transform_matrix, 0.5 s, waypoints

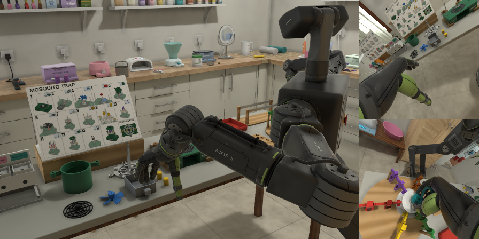R 173 -638 131, -1 -1 -100, -47 88 0, 27, tips 15 26 124, 22 69 125, 4 68 125, -13 64 122, -28 66 110. L 287 451 219, 0 0 -100, -94 35 0, 96, tips 15 12 123, 21 -106 124, 4 -106 125, -13 -107 122, -28 -104 102. Base. Camera -113 1055 646, 47 -82 -33, -87 -49 -2
right matrix: -0.884 -0.467 -0.008 0.173 -0.467 0.884 -0.006 -0.638 0.010 -0.002 -1.000 0.131; gripper: 0.027; thumb: 0.015 0.026 0.124; index: 0.022 0.069 0.125; middle: 0.004 0.068 0.125; ring: -0.013 0.064 0.122; little: -0.028 0.066 0.110
left matrix: -0.345 -0.938 -0.001 0.287 -0.938 0.345 -0.004 0.451 0.004 0.000 -1.000 0.219; gripper: 0.096; thumb: 0.015 0.012 0.123; index: 0.021 -0.106 0.124; middle: 0.004 -0.106 0.125; ring: -0.013 -0.107 0.122; little: -0.028 -0.104 0.102
base: 0.000 0.000 0.000

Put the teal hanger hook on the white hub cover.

right matrix: -0.924 0.382 -0.006 0.172 0.382 0.924 -0.007 -0.637 0.002 -0.009 -1.000 0.130; gripper: 0.011; thumb: 0.019 0.057 0.112; index: 0.021 0.048 0.118; middle: 0.005 0.058 0.122; ring: -0.013 0.062 0.122; little: -0.028 0.064 0.110
left matrix: -0.345 -0.938 -0.002 0.287 -0.938 0.345 -0.004 0.451 0.004 0.000 -1.000 0.219
